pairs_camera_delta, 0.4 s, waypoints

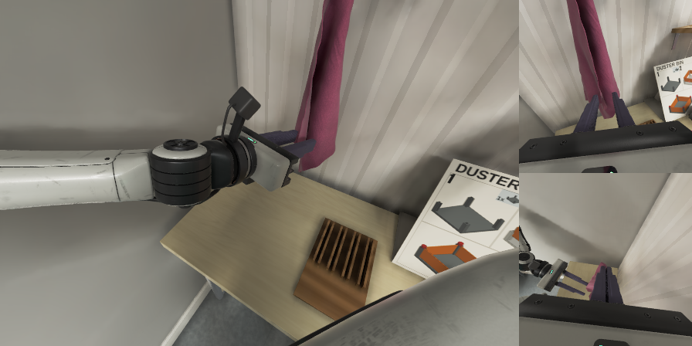R 125 -270 297, -61 23 76, 51 -62 60, 2. L 82 -64 423, 65 -25 71, 72 50 -48, 33. Base. Head -22 46. Camera 582, 0 -70 -72

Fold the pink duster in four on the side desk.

R: position x=+0 y=+0 z=+0 rotation rx=+0.0 ry=-0.1 rz=-0.1 grip=-2 | L: position x=+2 y=-2 z=+3 rotation rx=-0.2 ry=+0.4 rz=+0.2 | base forward=+0 left=+0 turn_left=+0.0 | head pan=-0.2 tilt=+0.0
